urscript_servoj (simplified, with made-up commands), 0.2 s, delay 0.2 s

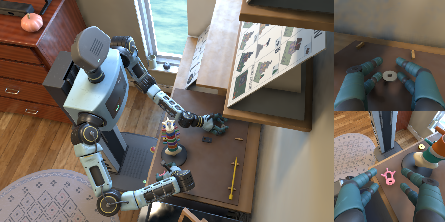R joints 46 52 -54 95 98 -105 -21, 369 -225 897, -51 30 -81, 50 87 0, 49, tips 19 -33 131, 19 32 131, -19 32 131, -19 -33 131. L joints 10 1 -31 78 -55 -48 163, 596 129 797, 88 24 -40, 27 -96 0, 26, tips 19 21 130, 19 -21 131, -19 -23 131, -19 26 132. Torso joints 714. Base. Camera 589 -631 2257, -19 47 -87, 97 24 -8
right: servoj([0.7952, 0.9160, -0.9394, 1.6626, 1.7121, -1.8365, -0.3667])
right: rq_move(143)
right: set_thumb([0.019, -0.033, 0.131])
right: set_index([0.019, 0.032, 0.131])
right: set_middle([-0.019, 0.032, 0.131])
right: set_ring([-0.019, -0.033, 0.131])
left: servoj([0.1668, 0.0212, -0.5486, 1.3688, -0.9685, -0.8431, 2.8533])
left: rq_move(196)
left: set_thumb([0.019, 0.021, 0.130])
left: set_index([0.019, -0.021, 0.131])
left: set_middle([-0.019, -0.023, 0.131])
left: set_ring([-0.019, 0.026, 0.132])
set_torso([0.714])
set_base([0.000, 0.000, 0.0000])

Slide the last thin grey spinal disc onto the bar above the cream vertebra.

right: set_index([0.019, 0.033, 0.131])
right: set_ring([-0.019, -0.032, 0.131])
left: servoj([0.1601, 0.0247, -0.5440, 1.4122, -0.9403, -0.8634, 2.8068])
left: rq_move(195)
left: set_thumb([0.019, 0.020, 0.130])
left: set_middle([-0.019, -0.020, 0.131])
left: set_ring([-0.019, 0.015, 0.130])
set_base([0.000, 0.000, -0.0001])
